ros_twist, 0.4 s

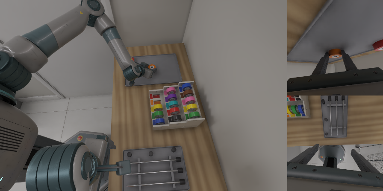R 442 -5 1061, 0 0 -100, 0 -100 0, 128. L 534 615 821, 35 68 -65, -89 45 0, 49. Base. Camera 575 7 1556, -8 47 -88, 99 11 -3

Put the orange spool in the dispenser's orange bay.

right_twist: {linear: {x: 0.000, y: 0.000, z: 0.000}, angular: {x: 0.00, y: 0.00, z: 0.00}}
right_gripper: {position: 0.128}
left_twist: {linear: {x: 0.013, y: -0.058, z: 0.100}, angular: {x: -0.53, y: 0.08, z: 0.17}}
left_gripper: {position: 0.045}
cmd_vel: {linear: {x: 0.000, y: 0.000}, angular: {z: 0.000}}
